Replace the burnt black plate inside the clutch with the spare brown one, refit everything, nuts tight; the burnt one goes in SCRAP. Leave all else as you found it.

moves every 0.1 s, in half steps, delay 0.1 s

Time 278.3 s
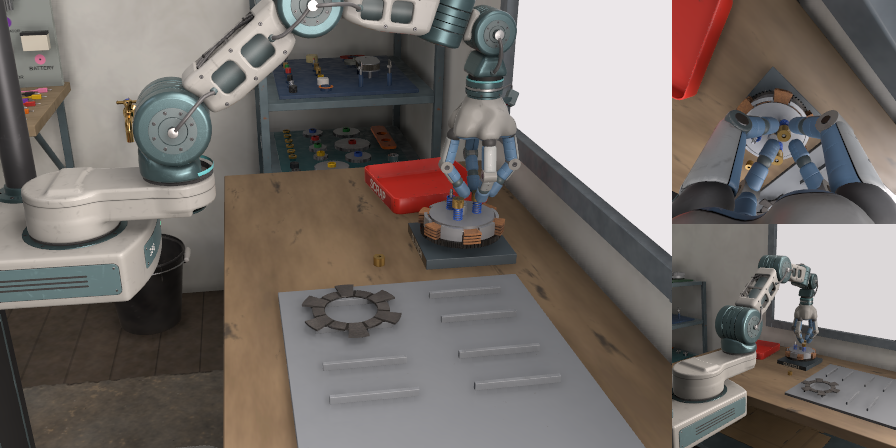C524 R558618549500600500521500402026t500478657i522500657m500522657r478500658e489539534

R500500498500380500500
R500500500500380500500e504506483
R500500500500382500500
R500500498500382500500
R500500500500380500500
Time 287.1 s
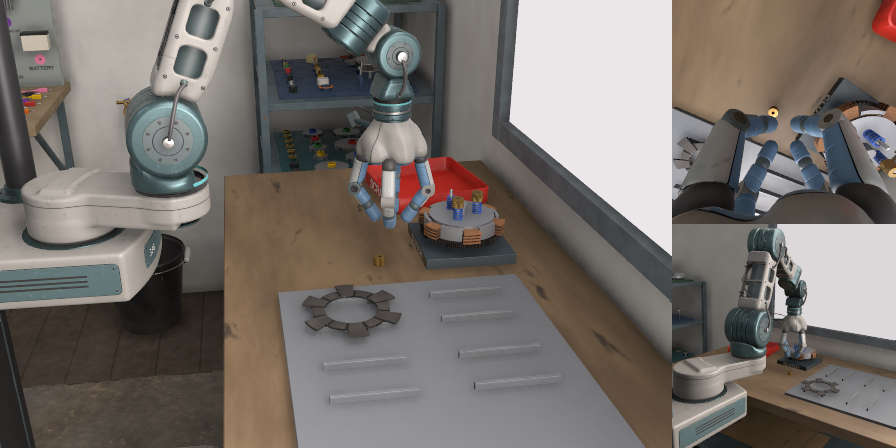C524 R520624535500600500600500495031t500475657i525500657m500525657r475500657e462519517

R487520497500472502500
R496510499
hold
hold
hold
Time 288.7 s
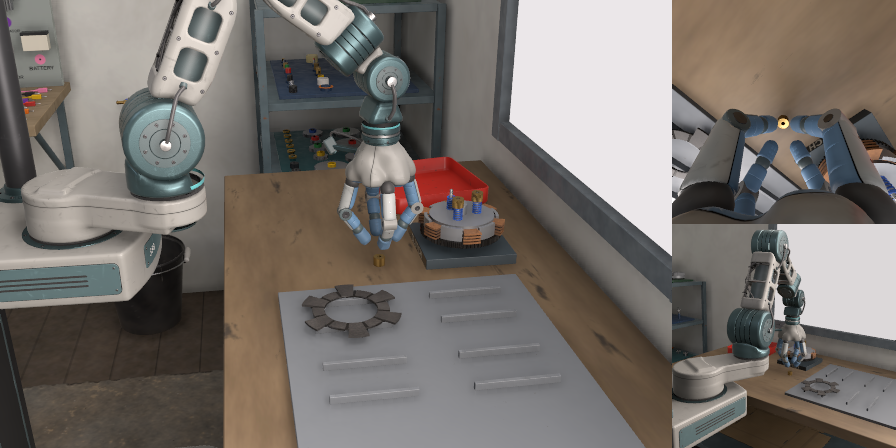C524 R516633533500600500598500519031t500475657i525500657m500525657r475500657e464520517

R498534498
R500532498
R500526500
R500516500
R500508500
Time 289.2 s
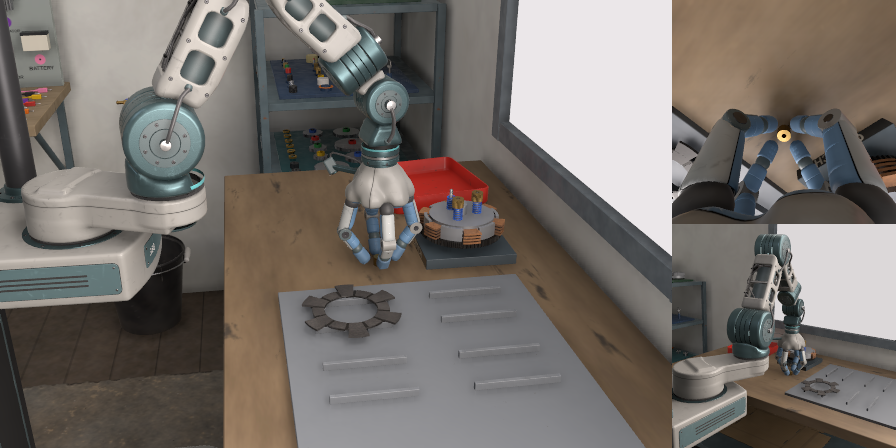C524 R516641533500600500598500519031t500475657i525500657m500525657r475500657e469522518

hold
hold
hold
Rt500511500i489500500m500489500r512500500
hold
Rt500503500i497500500m500497500r503500500
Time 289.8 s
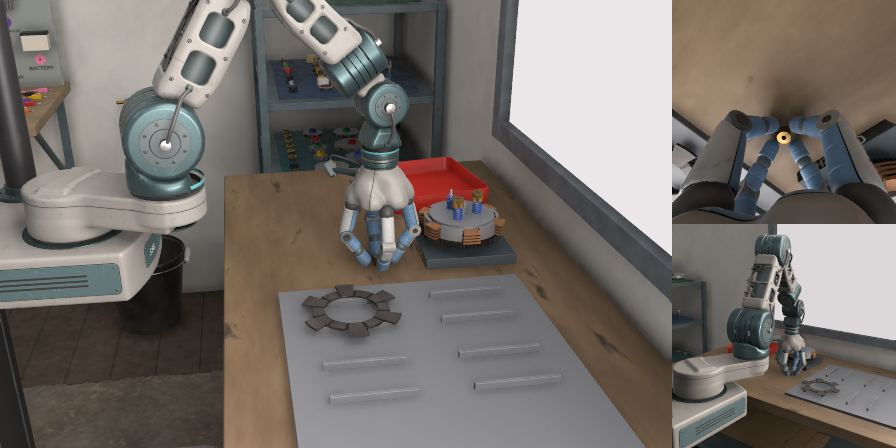C524 R516641533500600500598500519021t500481658i520500657m500521657r480500658e470523518

Rt500503498i494500497m500494497r506500497
Rt500508495i488500493m500488493r512500493
Rt500512494i482500491m500482491r518500490
R500492500
R500480500i484500492m500484492
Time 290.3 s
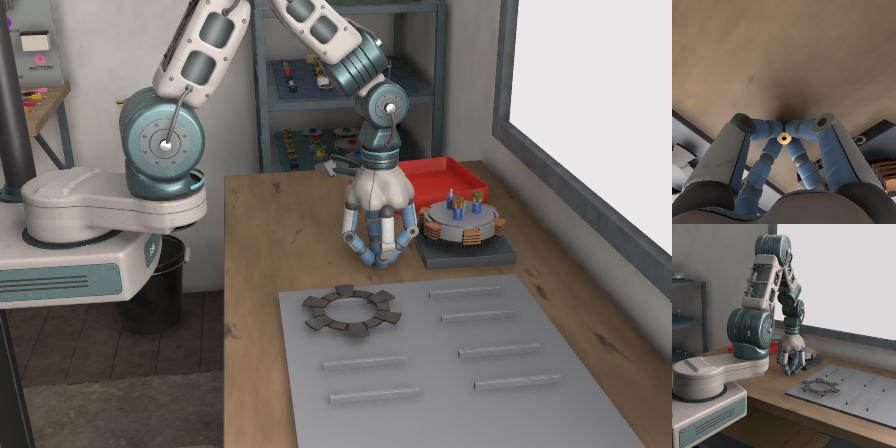C524 R516641533500600500598500519013t500484656i516500656m500517656r484500657e470523518

R500466500
R500456500
R502450502500494500500
R505446503500482500500
R514446509500462500500
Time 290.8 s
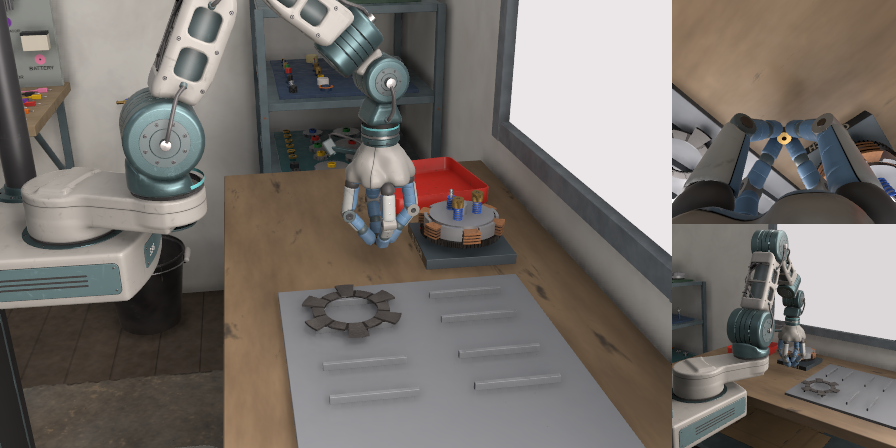C524 R516631533500600500597500523013t500484656i516500657m500517656r484500657e464520517

R524446515500436500500
R532450522498414500500
R538452524498398500500
R541458528500388500500
R543464527500386500500
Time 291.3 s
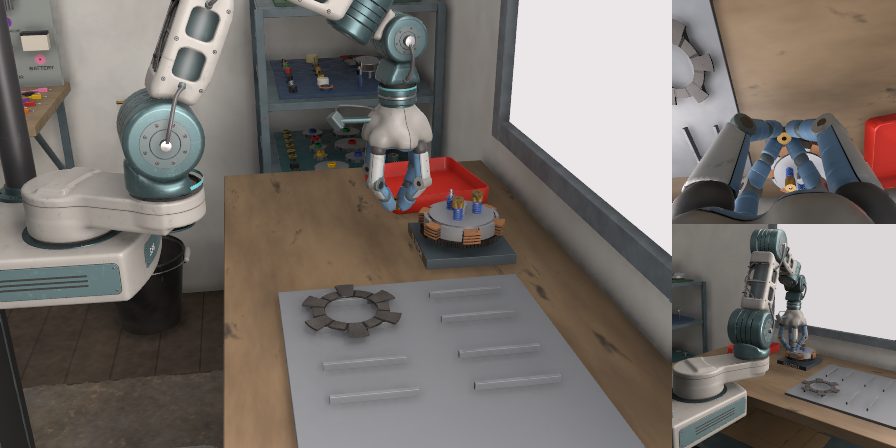C524 R524617538500600500558500581013t500484656i516500657m500517656r484500657e462519516

R543472527500386500500
R541480528500384500500
R541488528500384500500
R543494525500386500500
R543500527500386498500
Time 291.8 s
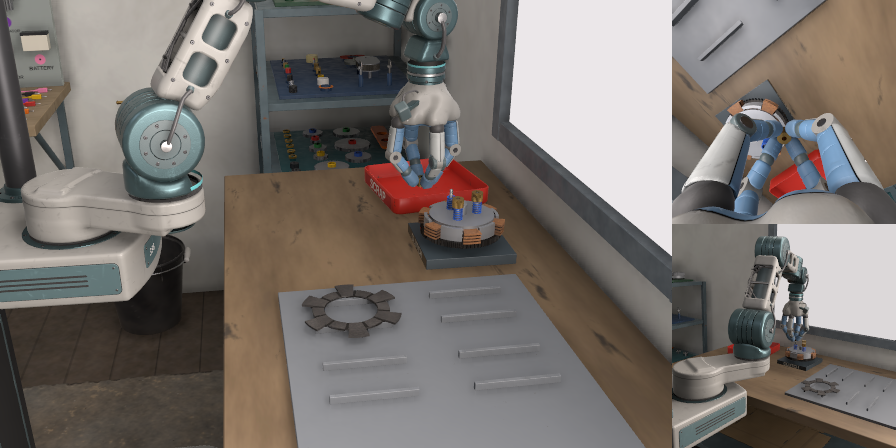C524 R535611545500600500457500590013t500484656i516500657m500517656r484500657e470524520

R543502527500386498500
R539504526500392500500
R534506523500402500500
R526506517500424498500
R519504510502450498500
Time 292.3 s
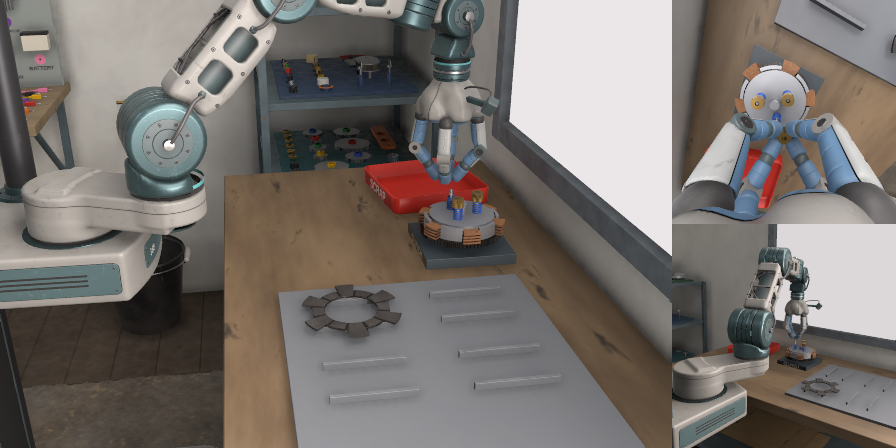C524 R546612552499600500401499516013t500484656i516500657m500517656r484500657e480532525

R510504506502472500500
R504502501500488500500
hold
hold
R500500500
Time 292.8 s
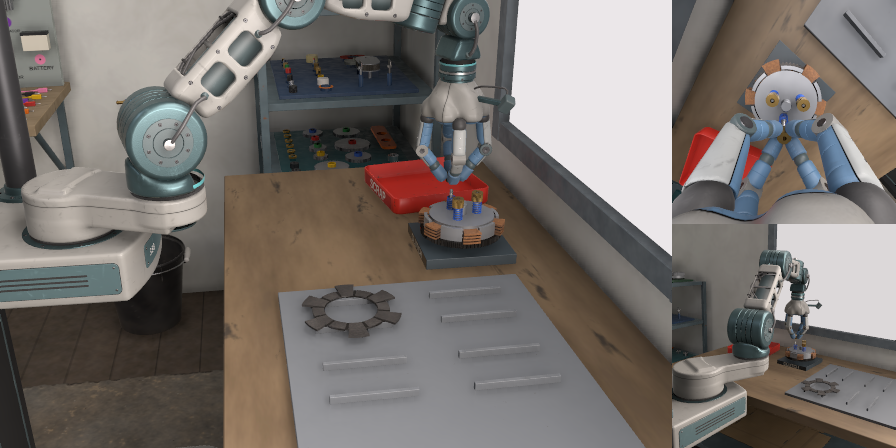C524 R547612553500600500400500498013t500484656i516500657m500517656r484500657e482534526

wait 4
R500508500
R500516500
R500522500
R500522500
R500518500
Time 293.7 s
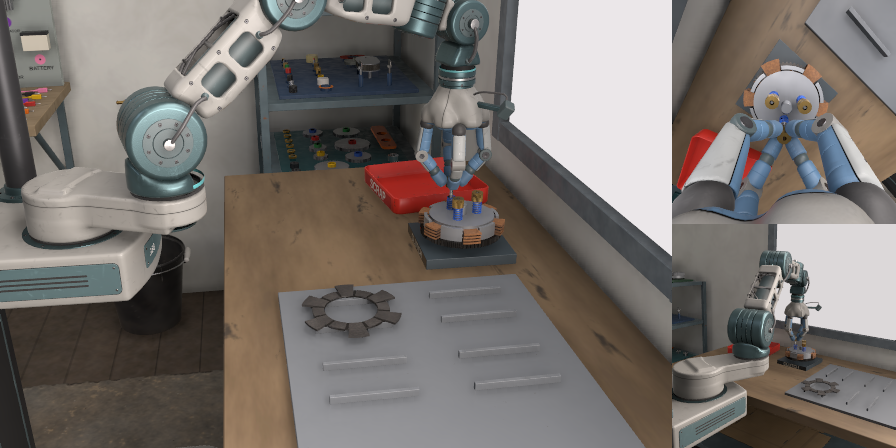C524 R547615553500600500400500498013t500484656i516500657m500517656r484500657e482535526

R500512500500504500500
R500506500500518500500
R500502500502536498500
R500500500500570498500
R500498500500600500500
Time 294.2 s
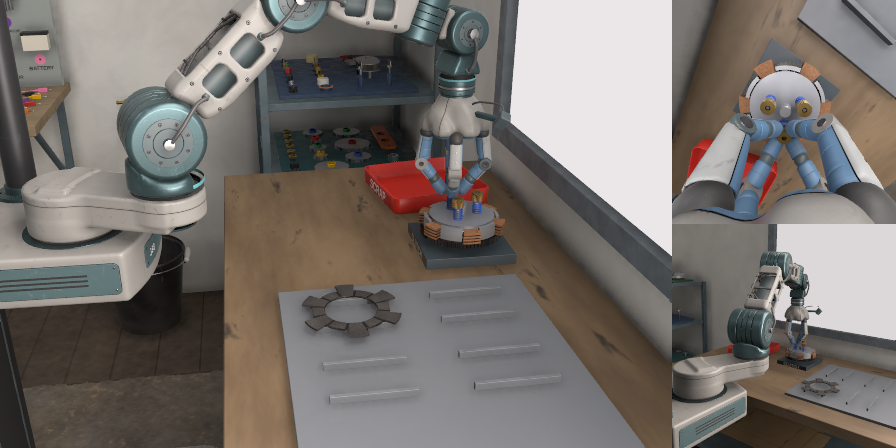C524 R548619553500600500401500512013t500484656i516500657m500516656r484500657e483535526

R500498500500616500500e500498502
R500498500500618500500
R500500500502620500500
R500500500502620500500
R500498500500618500500
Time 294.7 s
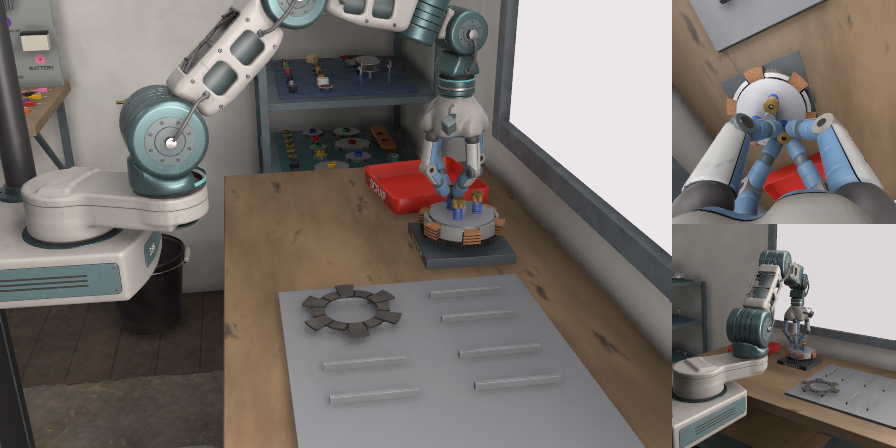C524 R548619553500600500458500591013t500484656i516500657m500516656r484500657e483534528

R500498500500618500500
R500500500500620500500
R500500500500620500500t500509496i483500491m500484491r515500492
R500500500500618500500
R500500500500618500500
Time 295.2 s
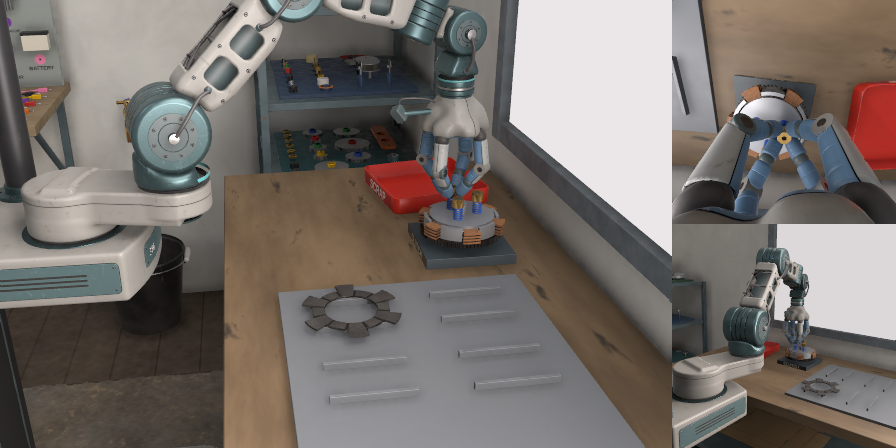C524 R547619553500600500561500579013t500484656i516500657m500516656r484500657e482532530

R500500500502618500500
R500500500502618500500
R500498500500618500500
R500500500500620502500
R500500500500620500500
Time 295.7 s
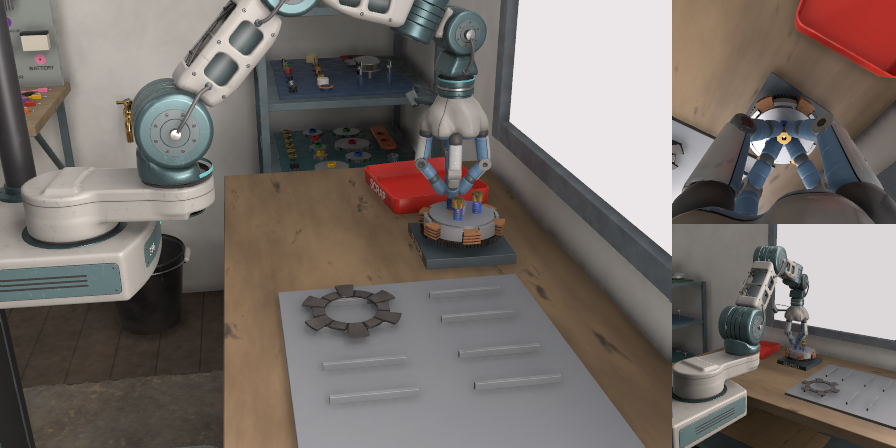C524 R547619553500600500598500482013t500484657i516500657m500516656r484500657e482531533

R500500500500618500500
R500500500500618500500
R500500500500618500500
R500500500500618500500
R500500500500618498500
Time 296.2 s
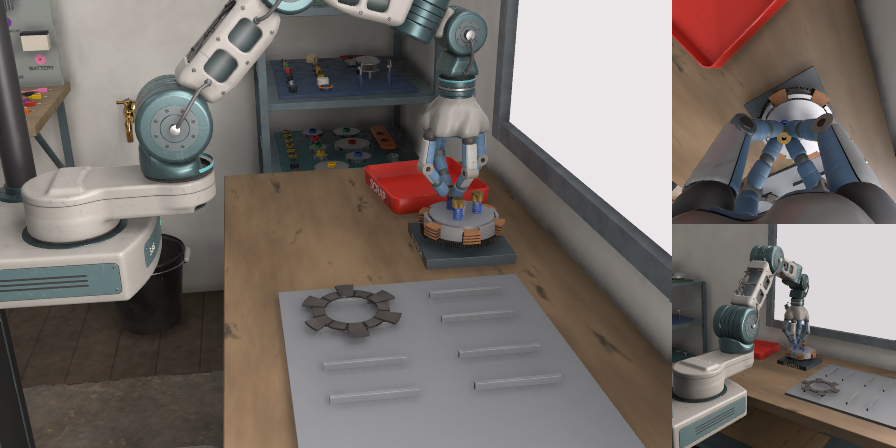C524 R548619553500600500529500404013t500484657i516500657m500516656r484500657e481531537

R500500500500620498500
R500500500500620500500
R500500500500618500500
R500500500500610500500
R500500500500570500500
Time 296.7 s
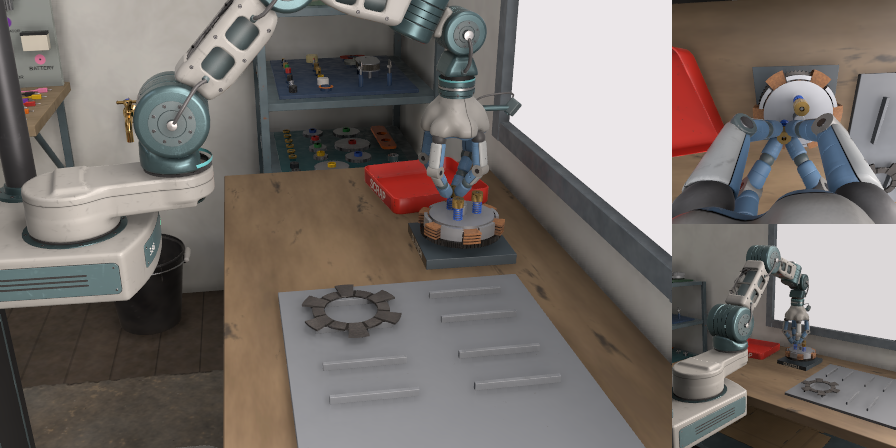C524 R548619553500600500429500430013t500484657i516500657m500516656r484500657e480531540

R500500500500526500500
hold
hold
R500498500500498500500t500507496i487500493m500488494r512500494
R500498500500486500500t500502499i496500498m500496498r504500498e502500489
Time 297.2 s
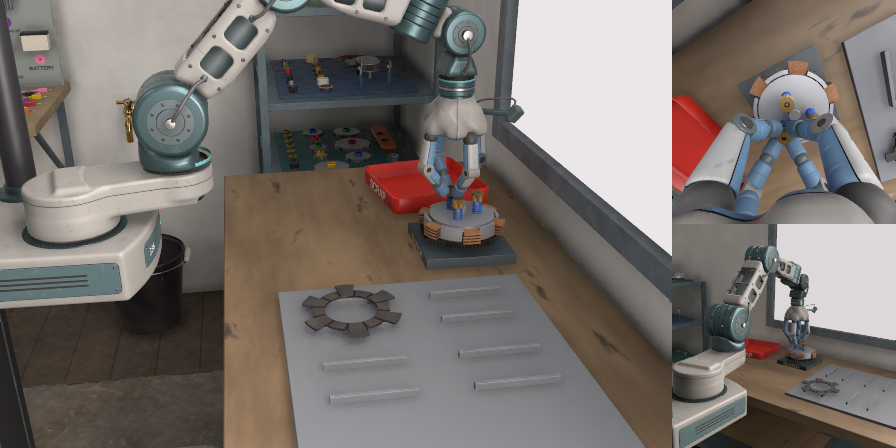C524 R548619553500600500410500456013t500484657i516500657m500516656r484500657e480531541

R500496500500446500500t500499500i501500500m500501500r499500500
R500492500500406500500t500497500i503500500m500503500r497500500
R500492500500386500500t500496500i504500500m500504500r496500500
R500494498500380500500
R500498498500380500500t500497500m500501500
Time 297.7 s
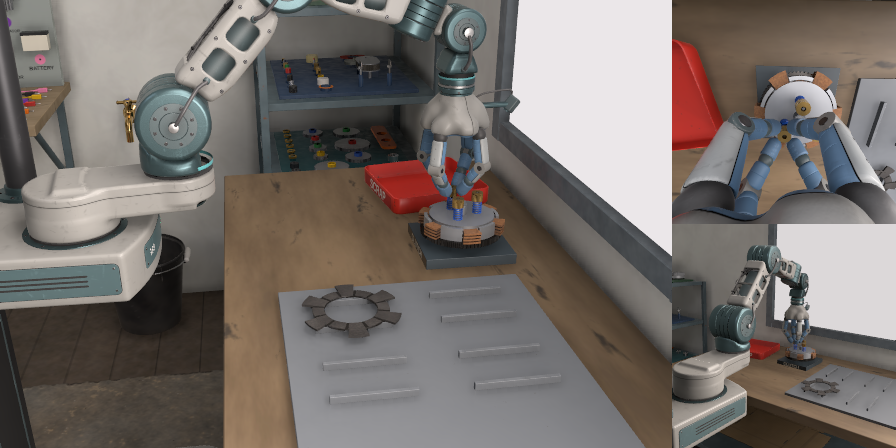C524 R548618553500600500450500413020t500481657i519500657m500520657r481500657e480531538

R500498500500382500500i502500500m500501500r498500500
R500500500500382500500m500501500
R500500500500380500500t500499501m500502501
R500500500500380500500
R500500500500382500500i501500501
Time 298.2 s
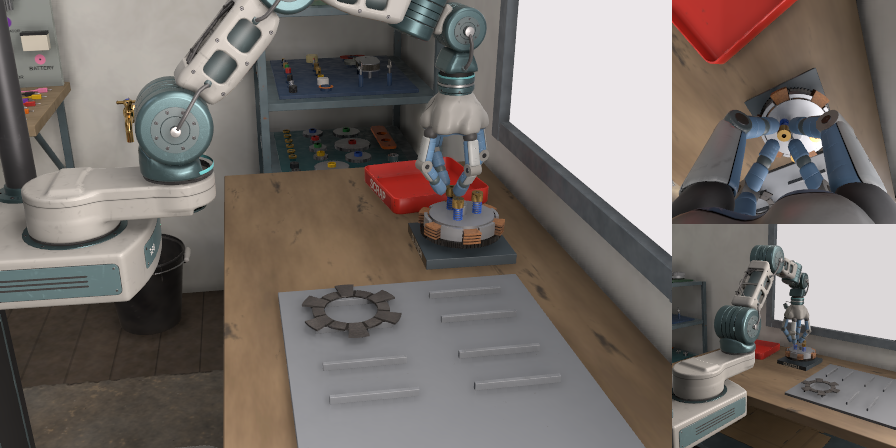C524 R548617553501600500555500416025t500478657i522500657m500522657r478500657e481531535

R500500500500382500500
R500500500500380500500
R500500500498380500500
R500500500498382500500
R500500500500382500500
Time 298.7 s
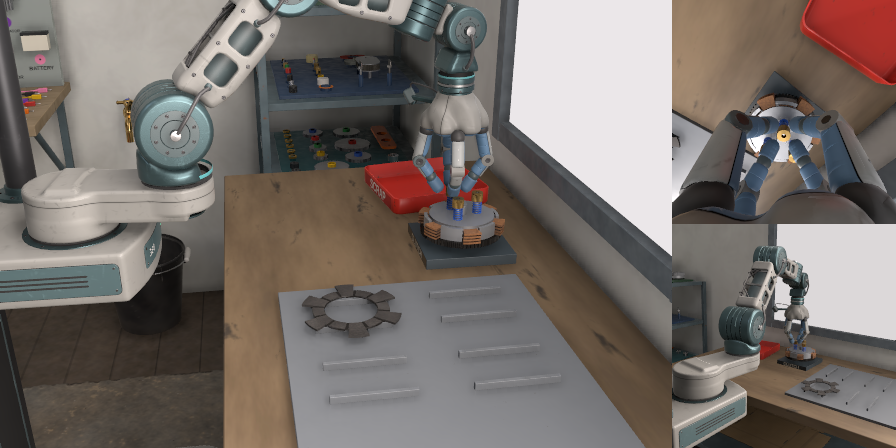C524 R548617553501600500599499511026t500477658i523500658m500523658r478500657e481531532

R500500498500380500500
R500500498500380500500
R500500500498382500500
R500500500498382500500
R500500500500382500500
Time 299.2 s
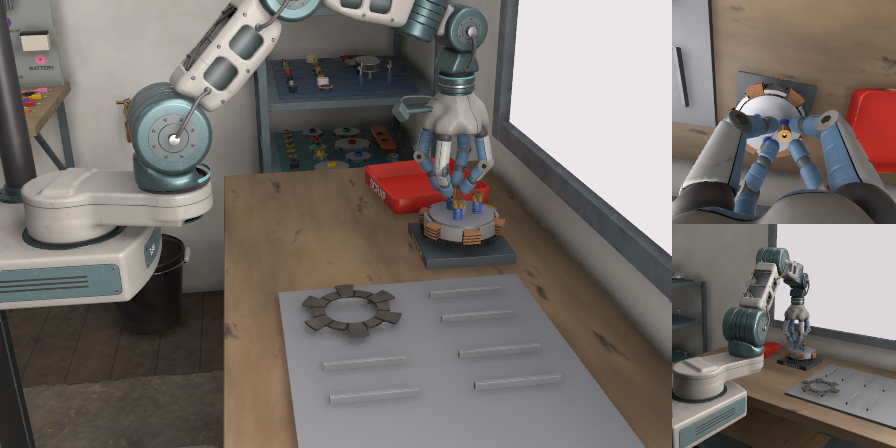C524 R548617553500600500536500593026t500477658i523500658m500523658r478500657e482532530

R500500500500380500500
R500500500500380500500
R500500502500382500500
R500504500500382500500
R500504500500380500500e501512487
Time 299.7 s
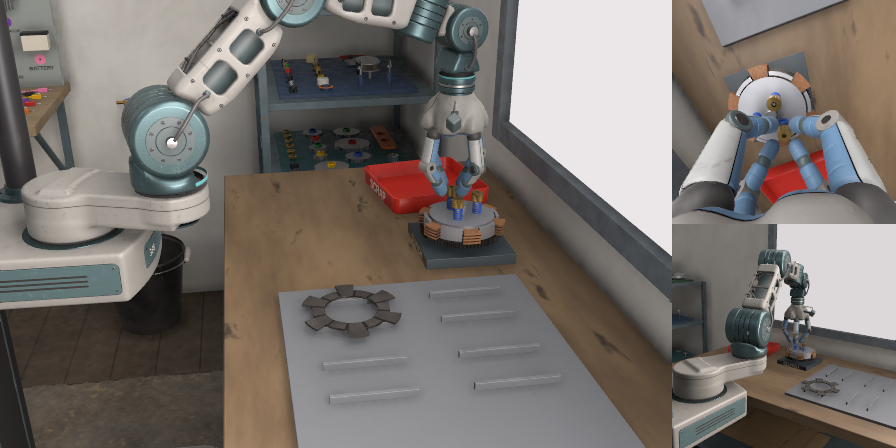C524 R548617553500600500433500574026t500477658i523500658m500523658r478500657e482534528

R500504500500388500500
R500502498500430500500
hold
R500500502500496498500
R500500500
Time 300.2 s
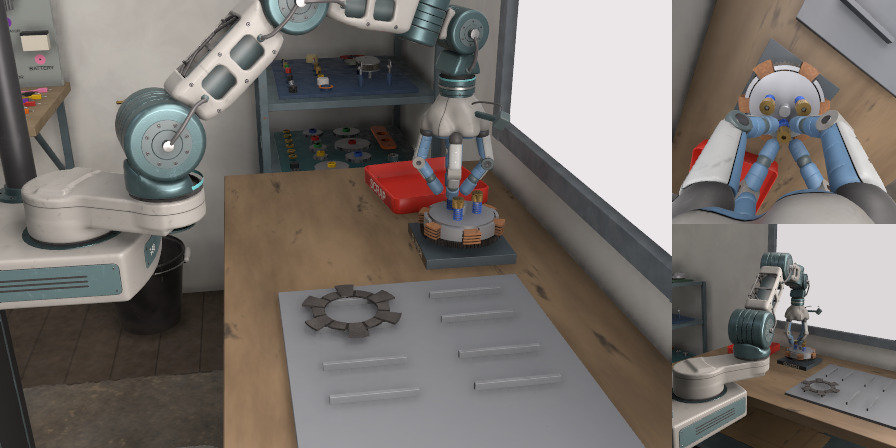C524 R547618553500600500400500508026t500477658i523500658m500523658r478500657e483536526

hold
Rt500506500i494500500m500495500r504500501
R500500498500504500500
R500500498500508500500t500506500i494500500m500494500r504500501
R500500500500508500500t500505500i494500500m500494500r506500500
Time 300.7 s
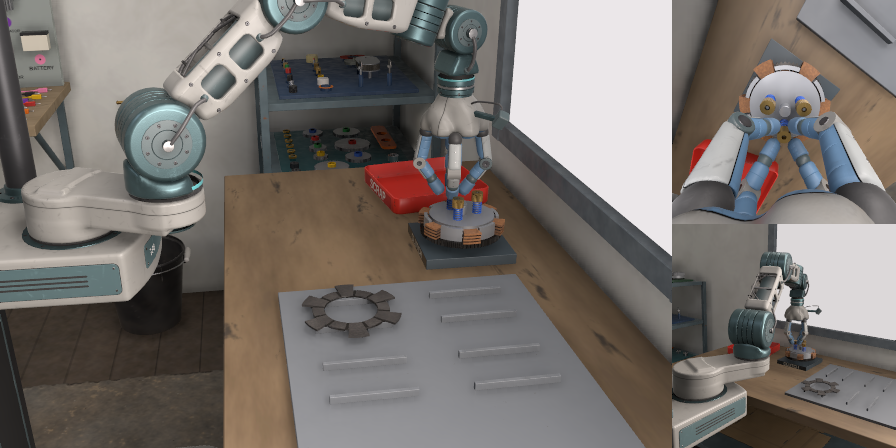C524 R547618553501600500400501509019t500482658i519500658m500520658r480500658e482536526

R500500500500508502500t500503498i496500498m500497498r504500498
R500500500500510502500t500507495i490500494m500490494r510500494
R500500500500520500500t500511493i483500490m500484490r516500490
R498498500500556498500t500512494i482500490m500482490r517500490
R498498500500594500500m500483491
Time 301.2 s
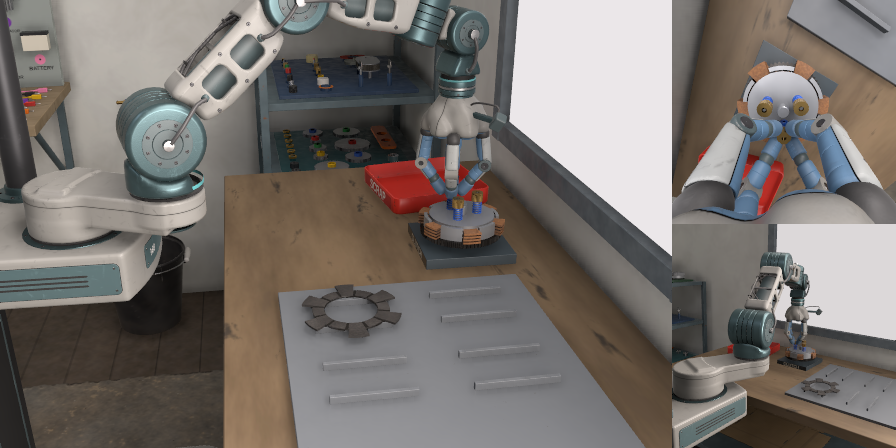C524 R548619553500600500402500520014t500484657i516500657m500517657r483500657e483536526

R500498500500614500500
R500498500500618500500
R500498500500618500500
R500498500500616500500
R500498500500618500500
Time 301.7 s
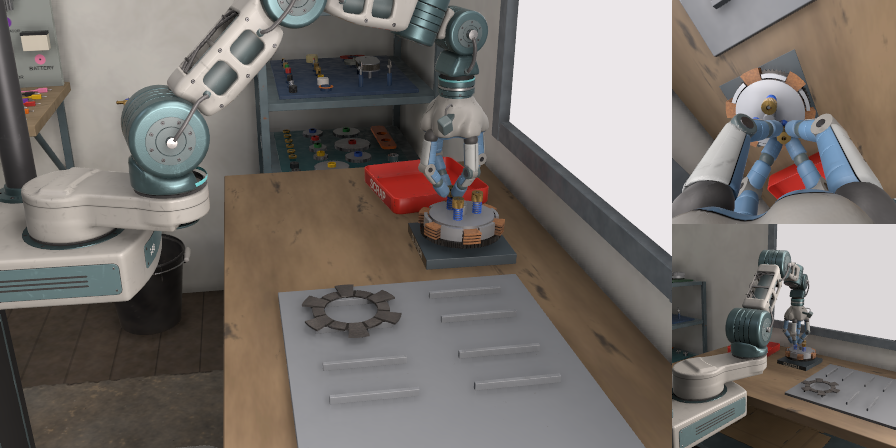C524 R547619553500600500462500593013t500484657i516500657m500516657r484500657e483534528

R500498500500618500500
R500498500500618500500
R500498500500618500500
R500498500500618500500
R500498500500616500500e498496502
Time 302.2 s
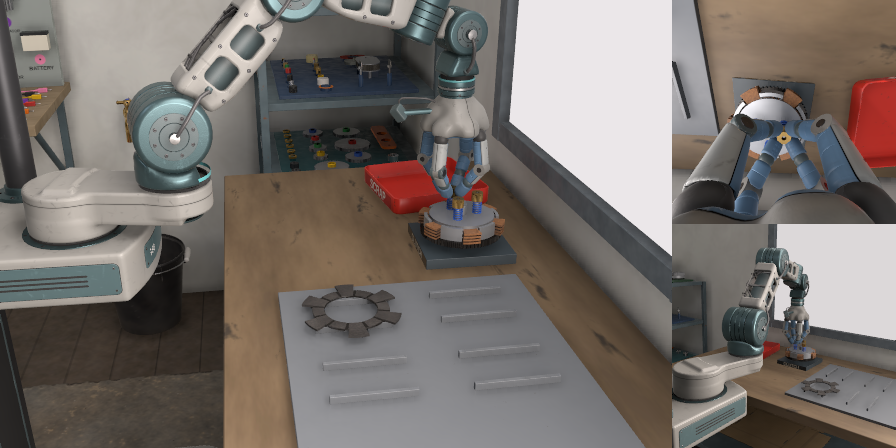C524 R547619553500600500564500577013t500484657i516500657m500516657r483500657e482532531

R500498500500616500500
R500498500500618500500
R500498500500618500500
R500498498500618498500
R500498498500618498500
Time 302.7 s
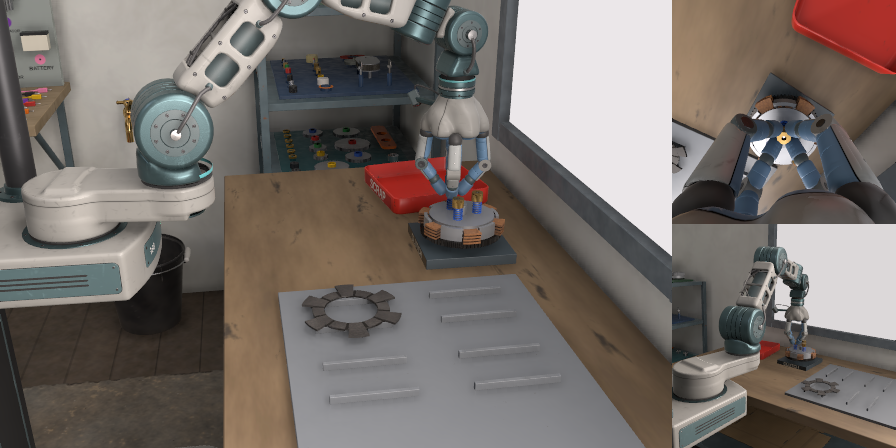C524 R547619553500600500598500479013t500484657i516500657m500516657r483500657e482531533

R500498498500618500500
R500498498500616500500
R500498500500616500500
R500498500500618500500
R500498498500618500500
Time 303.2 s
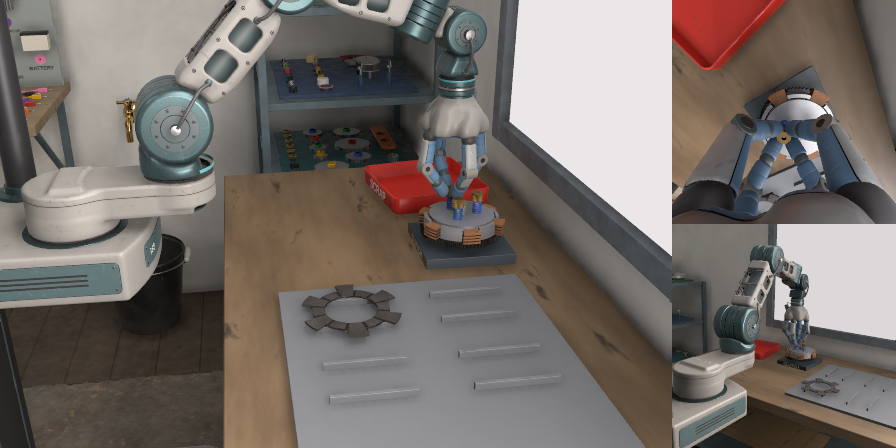C524 R548619553500600500528500404013t500484657i516500657m500516657r483500657e481531536

R498498498500618500500
R498498500500618500500
R498498500500618500500
R498498500500608500500
R498498500500568500500
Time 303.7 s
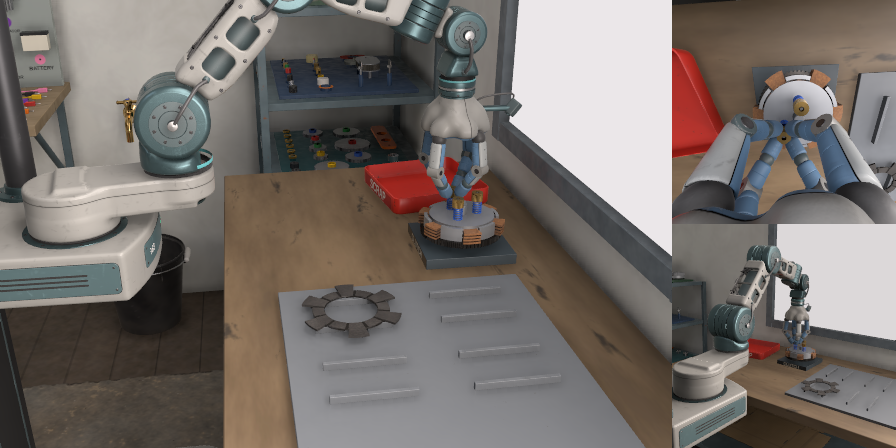C524 R548619553500600500428500431013t500484657i516500657m500516657r484500657e480531539

R498498500500526500500
hold
hold
R500498500500496500500t500508496i487500493m500487493r512500494
R500496500500484500500t500503499i495500498m500496498r504500498
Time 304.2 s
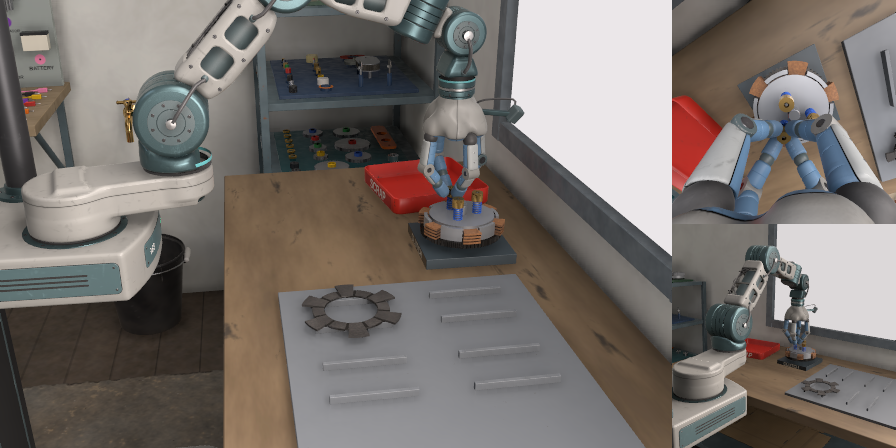C524 R548619553500600500410500456013t500484657i516500657m500516657r484500657e480531540

R500496500500446500500t500499500i501500500m500501500r499500500
R498494500500406500500t500497500i503500500m500503500r497500500
R498494500500384500500t500495500i505500500m500504500r496500500
R500494500500380500500
R500498500500380500500r498500500e504500481
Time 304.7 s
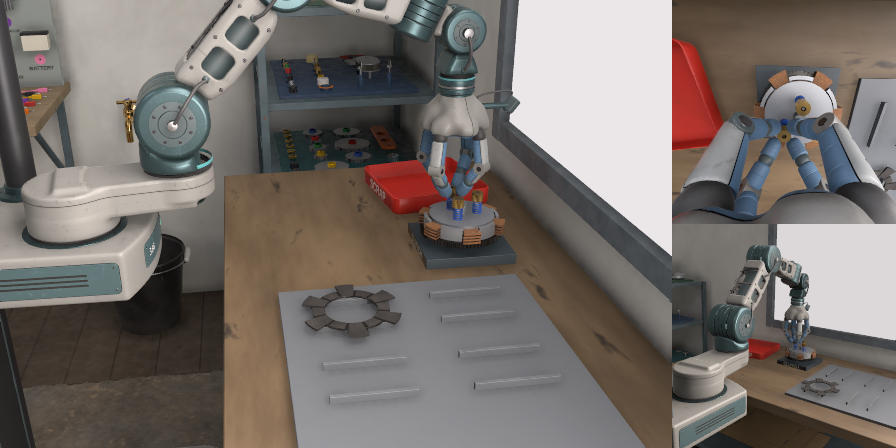C524 R547618553500600500450500413020t500481657i519500657m500519657r481500657e480530539

R500500498500382500500i502500500r499500500
R500500498500382500500t500499500m500501500r499500500
R500498500500380500500t500499500m500501500
R500500500500380500500i501500500r499500500
R502500500500382500500m500501500
